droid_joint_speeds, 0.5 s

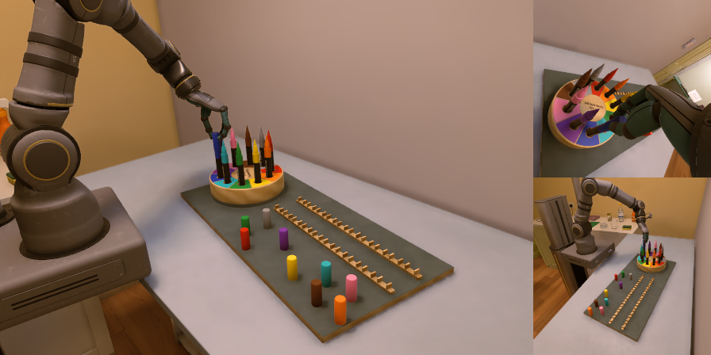R joints -6 18 35 110 127 -67 -63, 435 156 171, 0 0 -100, 64 -77 0, 9, tips 13 26 104, 18 46 105, 3 50 104. Torso joints 552. Base. Camera 63 -745 474, 44 80 -40, 86 -51 -7

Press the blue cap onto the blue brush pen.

[0.00, -0.01, 0.00, -0.01, 0.01, -0.01, -0.01, 1.00, 0.002, -0.021, 0.005, -0.001, 0.009, 0.004, 0.001, 0.003, 0.001, 0.000, 0.000, 0.000, 0.000]
